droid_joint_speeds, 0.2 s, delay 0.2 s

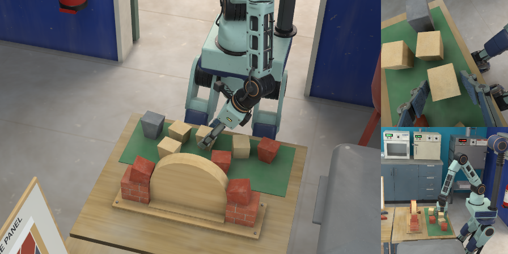R joints -19 32 2 129 -43 43 -25, 357 -10 35, -6 -50 -86, -99 12 0, 68. Torso joints 367. Base. Camera 1745 302 1372, -71 -19 -68, -27 96 1

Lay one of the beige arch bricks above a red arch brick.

[0.00, 0.01, 0.00, 0.00, 0.00, 0.00, 0.00, 0.79, 0.000, 0.000, 0.000, 0.00]
